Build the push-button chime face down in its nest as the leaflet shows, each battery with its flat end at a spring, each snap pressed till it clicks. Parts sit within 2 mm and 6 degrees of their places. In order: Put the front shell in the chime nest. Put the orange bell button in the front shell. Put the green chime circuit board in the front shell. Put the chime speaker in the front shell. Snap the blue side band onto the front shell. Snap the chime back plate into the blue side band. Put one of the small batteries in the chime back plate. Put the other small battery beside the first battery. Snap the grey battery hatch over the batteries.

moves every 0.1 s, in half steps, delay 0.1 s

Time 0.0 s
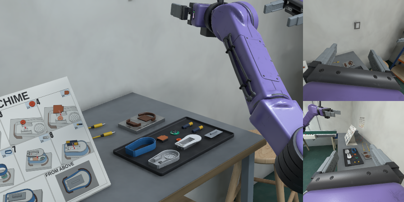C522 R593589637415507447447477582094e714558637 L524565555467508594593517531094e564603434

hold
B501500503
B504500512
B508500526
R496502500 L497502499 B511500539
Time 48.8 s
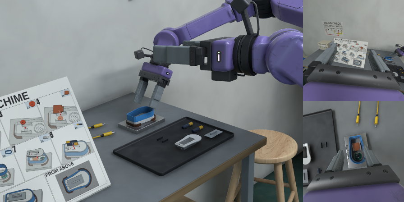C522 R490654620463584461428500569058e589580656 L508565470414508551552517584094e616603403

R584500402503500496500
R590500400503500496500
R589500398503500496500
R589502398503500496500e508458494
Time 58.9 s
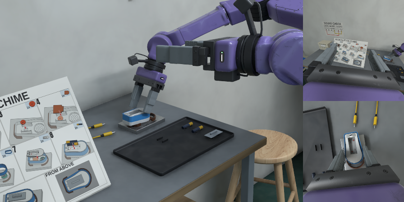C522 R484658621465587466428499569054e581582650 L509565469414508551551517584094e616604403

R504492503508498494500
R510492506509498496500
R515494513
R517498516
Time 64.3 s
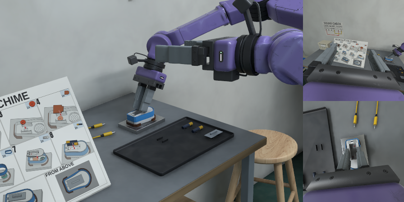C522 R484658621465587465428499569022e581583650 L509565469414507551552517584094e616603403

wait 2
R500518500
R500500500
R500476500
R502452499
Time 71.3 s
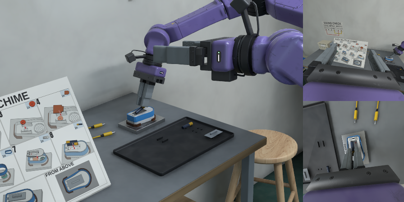C522 R486655622473592473429500570009e580578648 L508565470414508551552517584094e616603403

R500516500
R503512501
R503508501
hold
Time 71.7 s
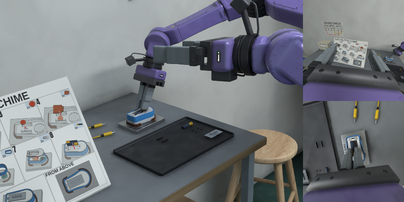C522 R486657622473592473429500571009e580579648 L508565470414508551552517584094e616603403

hold
hold
hold
R500500500500500500506
hold
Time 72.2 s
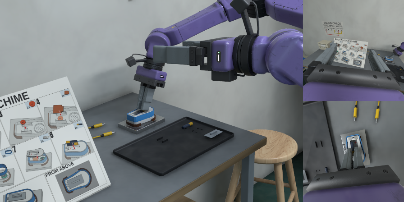C522 R486658622473592473429500571009e580579648 L508565470414508551552517584094e616603403

hold
hold
R498496492492500506513
R492490479482500518500
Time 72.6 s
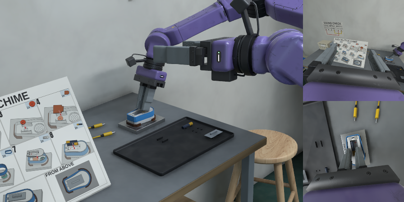C522 R486658622473592473429500571015e580579648 L508565470414508551552517584094e616603403

R489486468471500527500
R486486460465500534500
R484490457463500538500
R483496455462500540500
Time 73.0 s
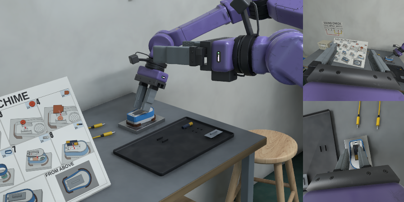C522 R485656617461583460429500570028e585584653 L508565470414508551552517584094e616603403

R487502464467500533500
R492508477
R496510491488502512500
R499510498
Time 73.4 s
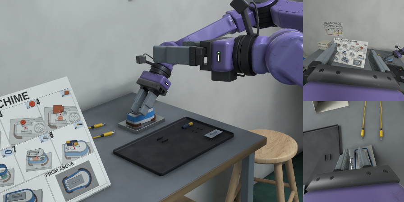C522 R483657612449568448429500570028e588591656 L508565470414508551552517584094e616603403

R500510500
R503506501
R504504503
hold
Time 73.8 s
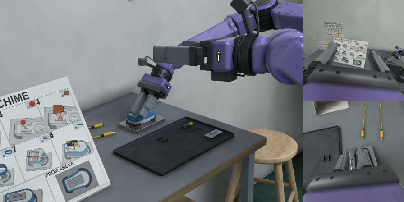C522 R483658612447567447429500571028e589592656 L508565470414508551552517584094e616603403

R501494502
R500478500
R492462511506500493503
R480450527516498483500
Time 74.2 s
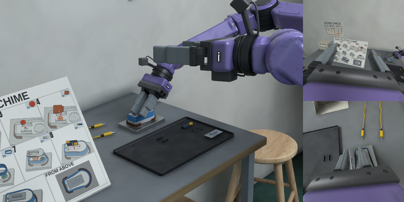C522 R483657612447567447429500571028e589591657 L508565470414508551552517584094e616603403

R475454536521500479500
R479468530518500482500
hold
hold
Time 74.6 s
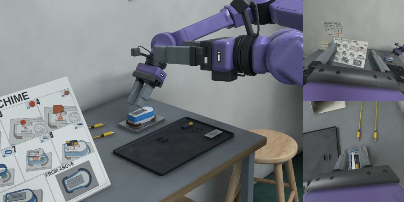C522 R480650616454576454429500571031e585585653 L508565470414508551552517584094e616603403

hold
hold
hold
hold
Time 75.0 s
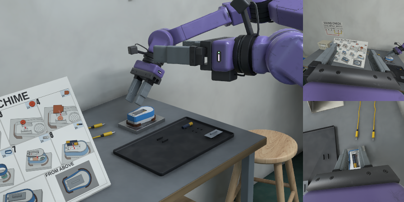C522 R479650617455577455429500571031e584585653 L508565470414508551552517584094e616603403

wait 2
R500472500
R503450501500500500488
R513448500502500499500
R532466498505500496500
